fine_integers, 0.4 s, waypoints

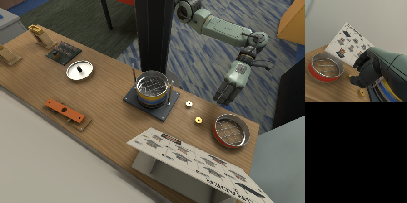R 635 133 121, 28 -34 -90, 59 -68 44, 30, tips 20 32 149, 27 81 150, 5 81 150, -16 81 145. Base. Camera 868 -249 656, -48 12 -87, 23 97 0
63528,13328,12062,25348,9414,2050,3031,1956,3155,14853,2716,8103,14972,515,8088,15024,-1589,8141,14504,0,0,0

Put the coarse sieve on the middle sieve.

69262,20180,9581,24727,11733,2609,3091,1967,3141,14856,2736,8169,14966,517,8095,15020,-1591,8134,14508,0,0,-2
